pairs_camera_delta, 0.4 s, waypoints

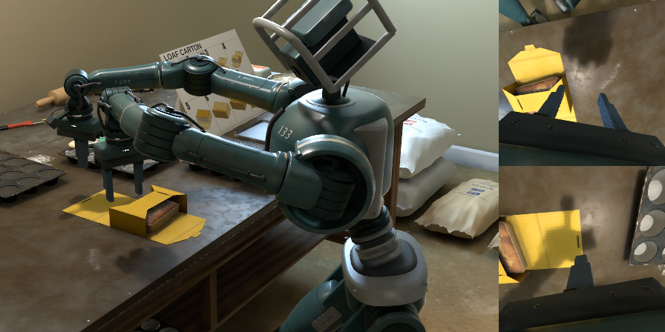R -421 -8 1996, -1 93 38, -91 -16 37, 0. L -277 58 1749, 1 93 37, -82 21 -53, 59. Base. Camera 851, 0 -93 -38

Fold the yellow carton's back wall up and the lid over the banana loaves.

R: position x=-17 y=+17 z=+12 rotation rx=+0.1 ry=+8.3 rz=+4.2 | L: position x=+89 y=+2 z=+24 rotation rx=+0.1 ry=+30.5 rz=+9.6 grip=-54 | base forward=+0 left=+0 turn_left=+0.0
